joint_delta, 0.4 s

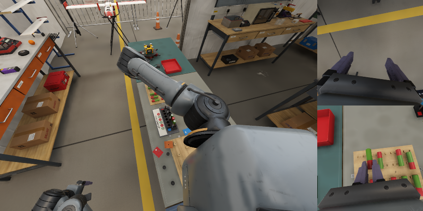R joints 99 34 127 70 21 47 120, 218 -774 75, -56 -18 -81, -38 92 6, 17. L joints 28 -8 -29 79 22 -108 8, 534 30 20, 0 0 -100, 0 100 0, 94. Torso joints 444. Base. Head -85 55. Camera 166 -72 717, 5 -57 -82, -100 -8 0

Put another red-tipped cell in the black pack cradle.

R626498442673594396396483 B500500500 E500500
